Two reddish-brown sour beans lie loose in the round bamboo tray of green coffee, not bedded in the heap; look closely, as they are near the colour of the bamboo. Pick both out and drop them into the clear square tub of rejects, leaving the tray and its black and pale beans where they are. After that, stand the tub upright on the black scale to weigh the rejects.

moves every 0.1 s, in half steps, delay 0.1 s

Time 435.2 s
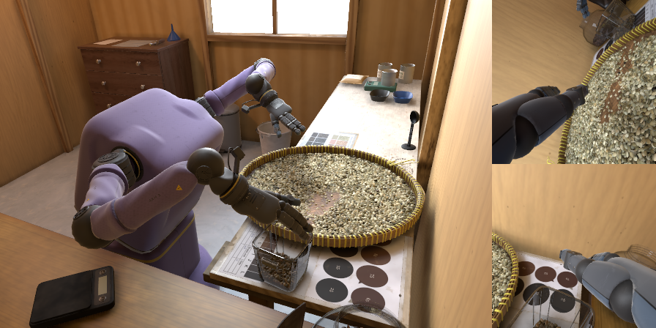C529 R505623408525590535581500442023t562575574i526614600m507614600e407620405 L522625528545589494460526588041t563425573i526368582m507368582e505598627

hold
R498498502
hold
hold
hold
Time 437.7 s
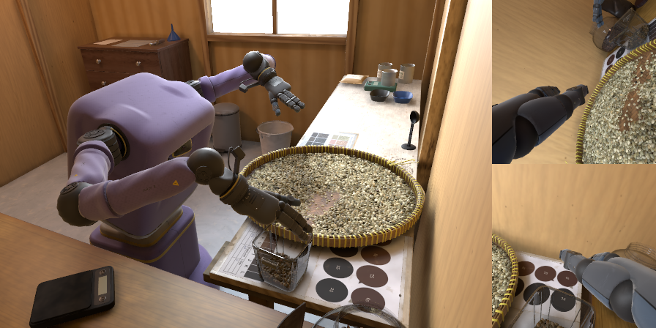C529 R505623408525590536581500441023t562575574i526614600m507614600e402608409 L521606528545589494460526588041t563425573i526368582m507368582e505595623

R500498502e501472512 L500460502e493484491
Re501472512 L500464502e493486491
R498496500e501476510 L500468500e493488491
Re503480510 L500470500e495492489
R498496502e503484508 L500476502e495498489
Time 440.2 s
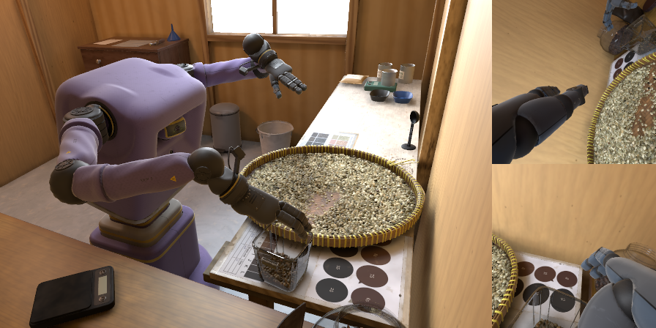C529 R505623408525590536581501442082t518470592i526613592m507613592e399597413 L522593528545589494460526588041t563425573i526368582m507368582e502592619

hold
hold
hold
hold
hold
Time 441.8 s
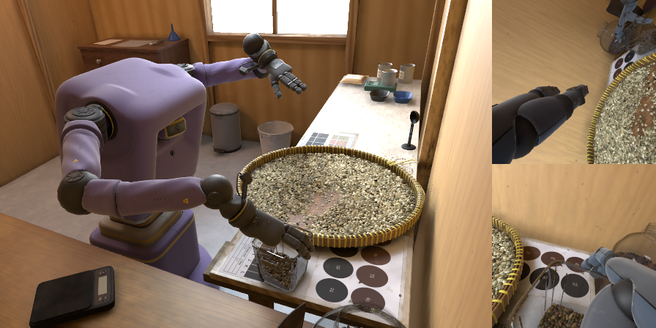C529 R508641412526590535581500441082t516469590i526613592m507613592e401604413 L522593528545589494460526588041t563425573i526368582m507368582e502592619

hold
Ri500496503
Ri500495504
hold
R498498502i500495504
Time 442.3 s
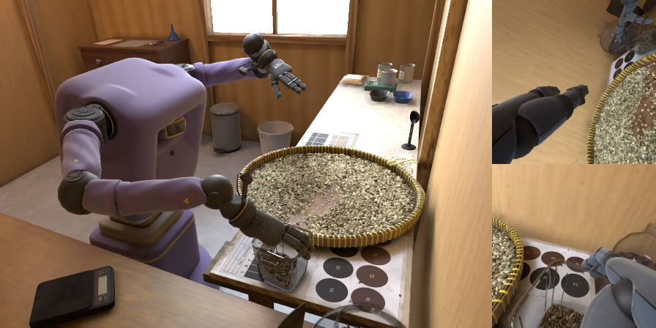C529 R508641412526590535581500441082t516469590i526612593m507612593e401604413 L522593528545589494460526588041t563425573i526368582m507368582e502592619

Ri500495504
hold
Rt500502501i500498501m500499501
Rt500506504i500494502m500497501
Rt500511507i500490504m500495502
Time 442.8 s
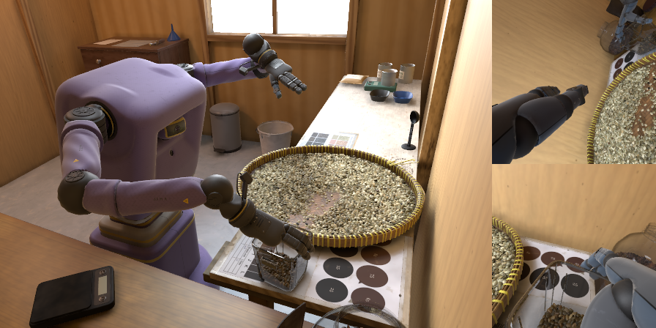C529 R509641412526590535581500441082t517469591i526612593m507612593e401604413 L522593528545589494460526588041t563425573i526368582m507368582e502592619

Rt500512508i500488505m500494503
Rt499512507i500489505m500494503
Rt498511507i500489505
hold
hold
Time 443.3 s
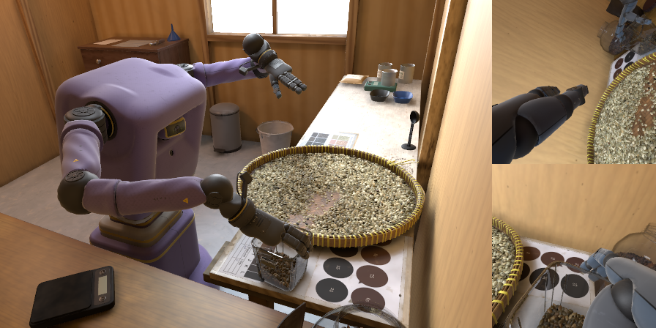C529 R508641412526590535581500441082t519472593i526608595m507608595e401604413 L522593528545589494460526588041t563425573i526368582m507368582e502592619

Rt497511506i500489505m501496503
Rt499512507m500496503
hold
Rt499511506i500490504m500496502
hold
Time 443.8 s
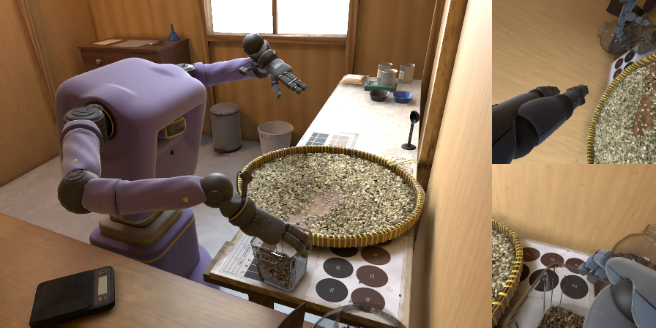C529 R509640412526590535581500441082t519477597i526605597m507605597e401604413 L522593528545589494460526588041t563425573i526368582m507368582e502592619

Rt498511505i500489504m500495503
hold
hold
hold
hold
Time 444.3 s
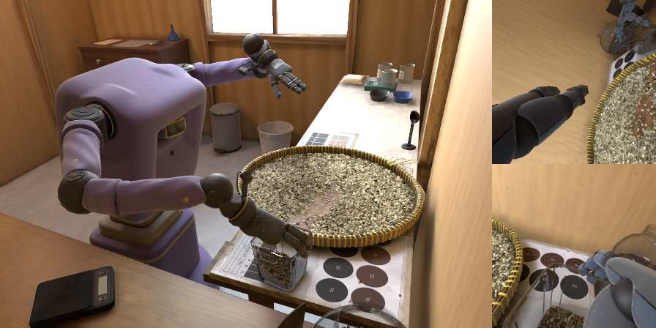C529 R509640412526590535581500441082t520478597i526604598m507604597e401604413 L522593528545589494460526588041t563425573i526368582m507368582e502592619

R498506504500500500500
Rt497509504
hold
hold
hold
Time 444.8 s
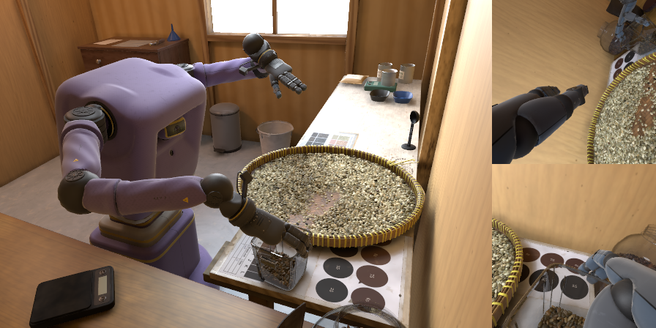C529 R509640412526590535581499441082t519478597i526604598m507604598e401604413 L522593528545589494460526588041t563425573i526368582m507368582e502592619

hold
hold
hold
hold
Rt496509505m501495503
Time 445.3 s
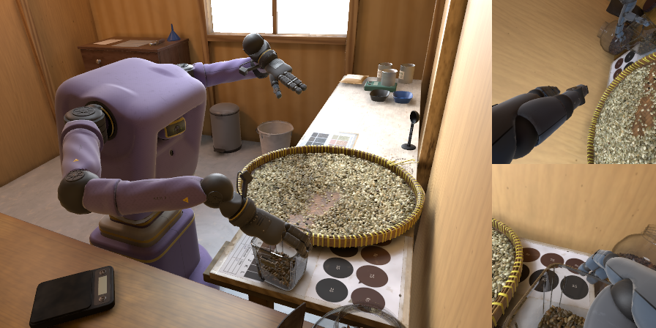C529 R509640412526590535581499441082t519478597i526604598m507604598e401604413 L522593528545589494460526588041t563425573i526368582m507368582e502592619

hold
hold
hold
hold
hold
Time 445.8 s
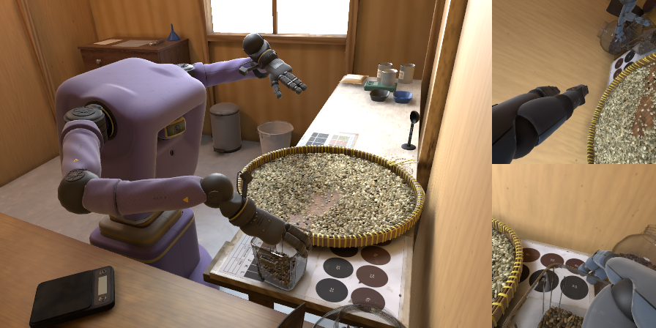C529 R509640412526590535581499441082t518477598i526604598m507604598e401604413 L522593528545589494460526588041t563425573i526368582m507368582e502592619

hold
hold
hold
hold
hold
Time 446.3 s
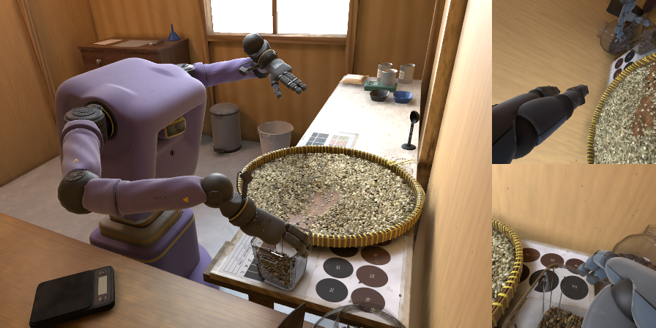C529 R509640412526590535581499441082t518477598i526604598m507604598e401604413 L522593528545589494460526588041t563425573i526368582m507368582e502592619

hold
hold
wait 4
Rt498510504m501495502
hold
hold
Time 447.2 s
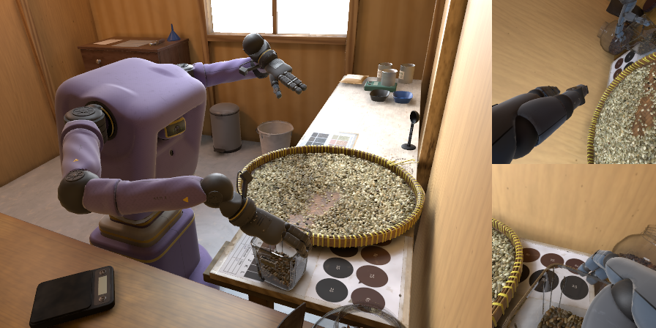C529 R509640412526590535581499441082t518477598i526604598m507604598e401604413 L522593528545589494460526588041t563425573i526368582m507368582e502592619

hold
hold
hold
hold
hold
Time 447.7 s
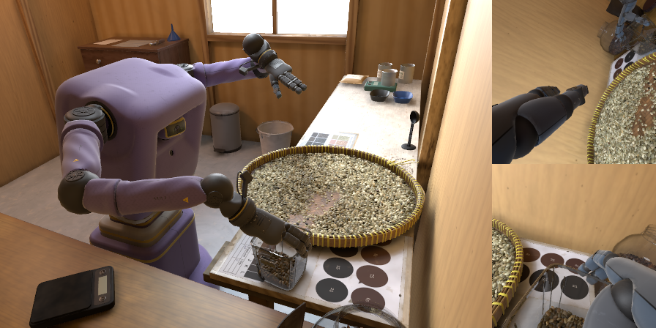C529 R509640412526590535581499441082t519477597i526603598m507603598e401604413 L522593528545589494460526588041t563425573i526368582m507368582e502592619

hold
hold
hold
hold
hold
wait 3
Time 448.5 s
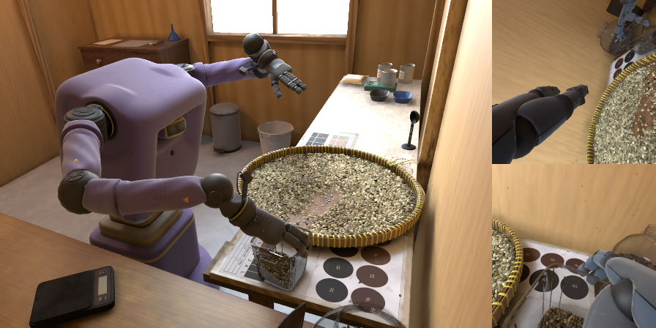C529 R509640412526590535581499441082t519477597i526603598m507603598e401604413 L522593528545589494460526588041t563425573i526368582m507368582e502592619

hold
hold
hold
hold
hold
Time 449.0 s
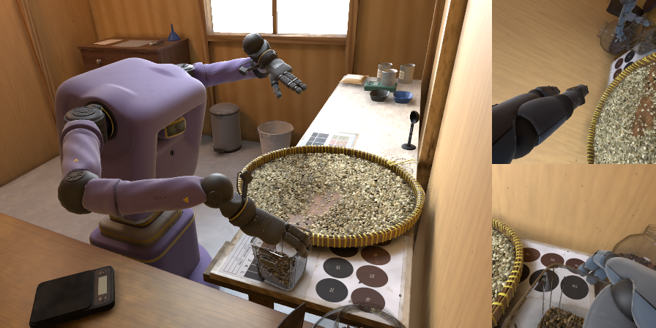C529 R509640412526590535581499441082t519477597i526603598m507603598e401604413 L522593528545589494460526588041t563425573i526368582m507368582e502592619

hold
Rt496509504m501495503
Rm501495503
Rm501495503
Rm501495502
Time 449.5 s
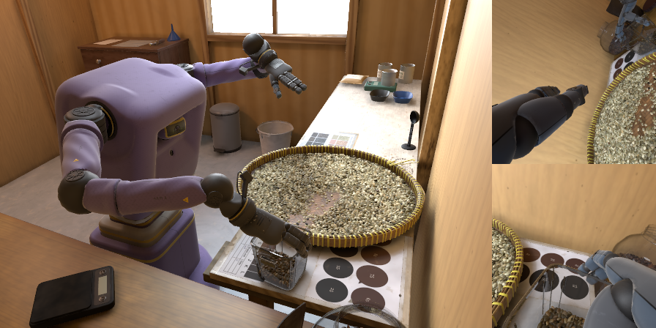C529 R509640412526590535581499441082t519477597i526603598m507603598e401604413 L522593528545589494460526588041t563425573i526368582m507368582e502592619

Rm501495502
Rm501495502
Rm501495502
Rm501495502
Rm501495502
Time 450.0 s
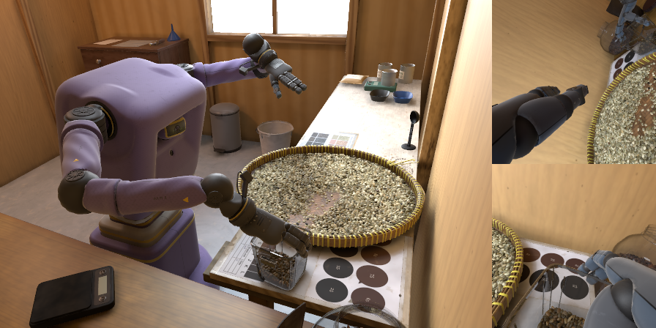C529 R509640412526590535581499441082t518477597i526603598m507603598e401604413 L522593528545589494460526588041t563425573i526368582m507368582e502592619

Rm501495502
Rm501495502
Rm501495502
Rm501495502
Rm501495502
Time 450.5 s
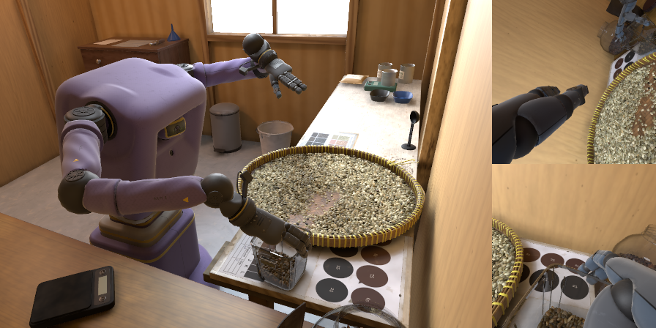C529 R509640412526590535581499441082t518477597i526603598m507603598e401604413 L522593528545589494460526588041t563425573i526368582m507368582e502592619

Rm501495502
Rm501495502
Rm501495502
Rm501495502
Rm501495502
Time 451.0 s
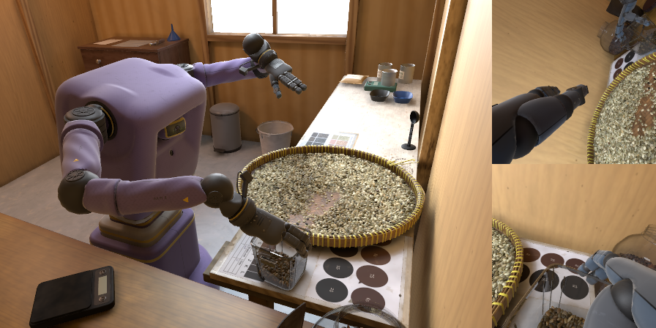C529 R509640412526590535581499441082t518477597i526603598m507603598e401604413 L522593528545589494460526588041t563425573i526368582m507368582e502592619

Rm501495502
Rm501495502
Rm501495502
Rm501495502
Rm501495502
Rm501495502
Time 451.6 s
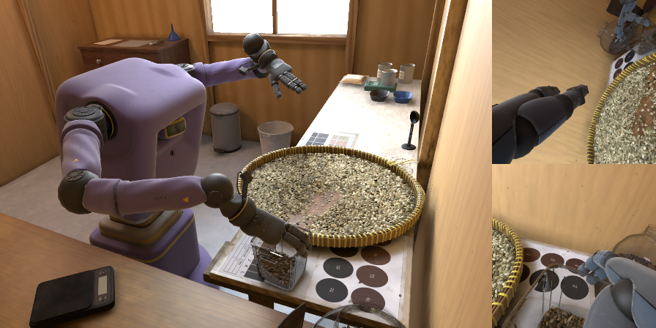C529 R509640412526590535581499441082t518477597i526603598m507603598e401604413 L522593528545589494460526588041t563425573i526368582m507368582e502592619

Rm501495502
Rm501495502
Rm501495502
Rm501495502
Rm501495502
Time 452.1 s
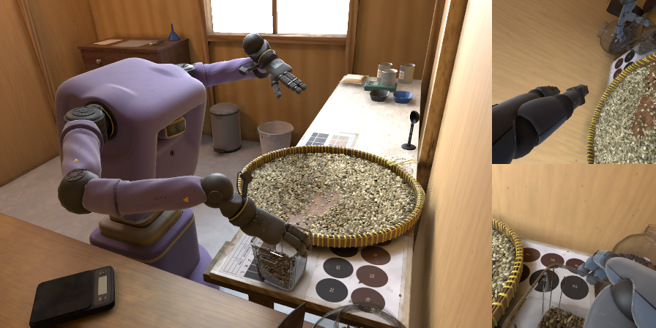C529 R509640412526590535581499441082t518477597i526603598m507603598e401604413 L522593528545589494460526588041t563425573i526368582m507368582e502592619

Rm501495502
Rm501495502
Rm501495502
Rm501495502
Rm501495502
Rm501495502
R496502504m501495502
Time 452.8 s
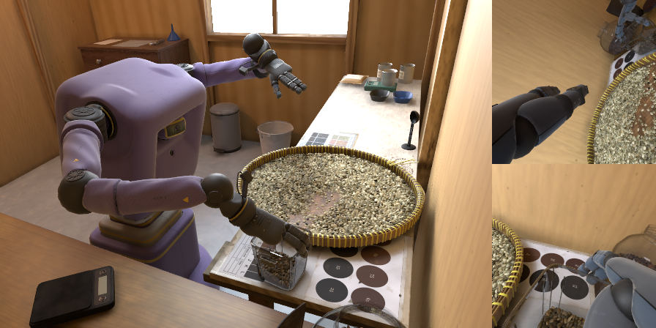C529 R509640412526590535581499441082t518477597i526603598m507603598e401604413 L522593528545589494460526588041t563425573i526368582m507368582e502592619

R496494504m501495502
R496486502m501495502
R498480502m501495502
R500480502t499512505i500489504m501494503 L498496502
Rt500511505i500490504m501496503
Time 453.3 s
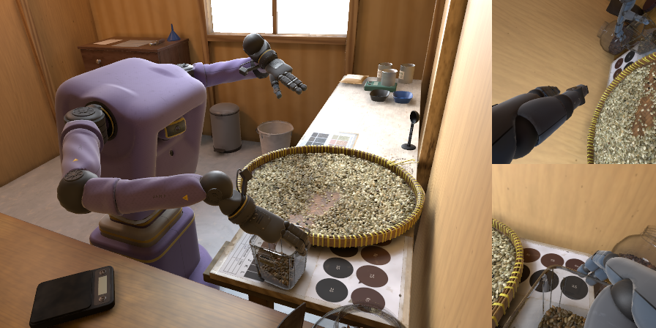C529 R508639412526590535581500441082t516478598i526600599m507600599e401603413 L522593528545589494460526588041t563425573i526368582m507368582e502592619

R498496502t500511504m501497502
R498500502t500512505i500492503
Rt500512504i500492502m500499501
Ri500493502
Rt499511503
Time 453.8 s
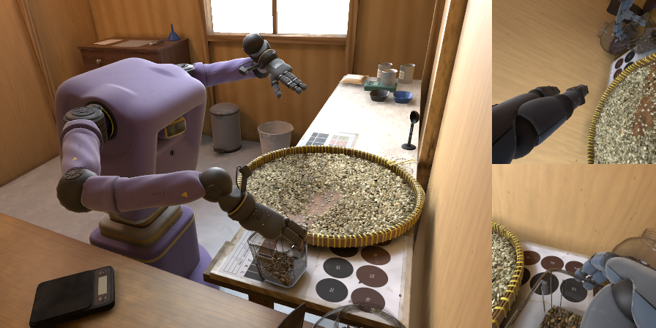C529 R508637412526590535581500441082t519486602i526594602m507594602e401602413 L522593528545589494460526588041t563425573i526368582m507368582e502592619

hold
hold
hold
hold
hold
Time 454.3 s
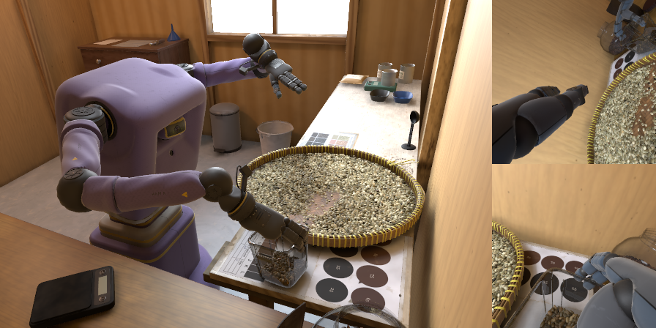C529 R508637412526590536581501441082t520487603i526595603m507595603e401602413 L522593528545589494460526588041t563425573i526368582m507368582e502592619

hold
hold
hold
hold
R498498502i500493501
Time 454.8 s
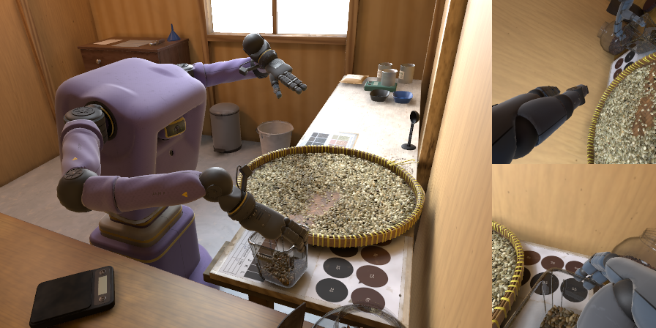C529 R508637412526590536581500441082t520487603i526595603m507595603e401602413 L522593528545589494460526588041t563425573i526368582m507368582e502592619

R498494502t502501500i500501499m500505498
Rt501488494i500512494m500513493
Rt500482488i500517490m500513493
R498494502t495482487m500515491
Rt496489491
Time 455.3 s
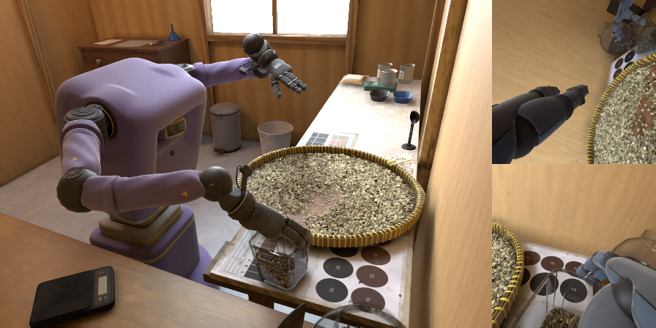C529 R508636412526590535581500441082t521480599i526605598m507605598e401602413 L522593528545589494460526588041t563425573i526368582m507368582e502592619

Rt497493494m500504497
Rt499498497
hold
hold
hold
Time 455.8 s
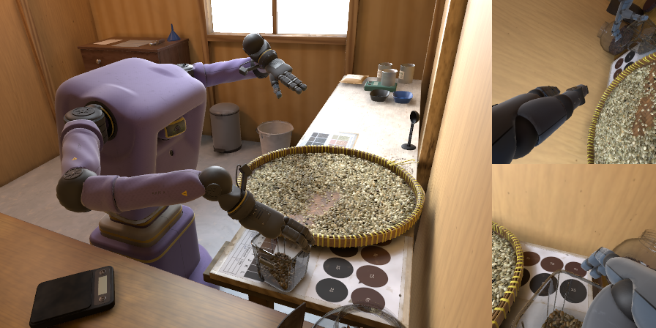C529 R508636412526590535581500441082t517469590i526613592m507613592e401602413 L522593528545589494460526588041t563425573i526368582m507368582e502592619

hold
hold
hold
hold
hold
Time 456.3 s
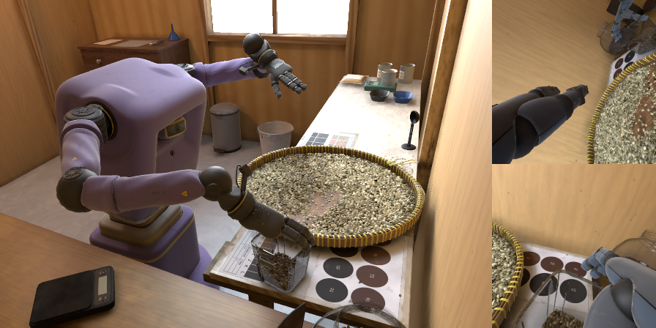C529 R508636412526590535581500441082t517469590i526613592m507613592e401602413 L522593528545589494460526588041t563425573i526368582m507368582e502592619

hold
hold
hold
hold
hold
hold
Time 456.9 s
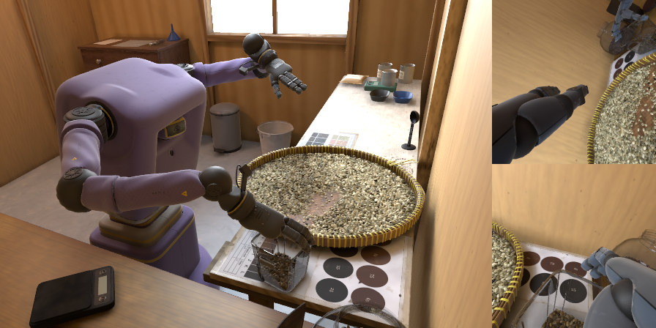C529 R508636412526590535581500441082t517469590i526613592m507613592e401602413 L522593528545589494460526588041t563425573i526368582m507368582e502592619

hold
hold
hold
hold
hold
hold
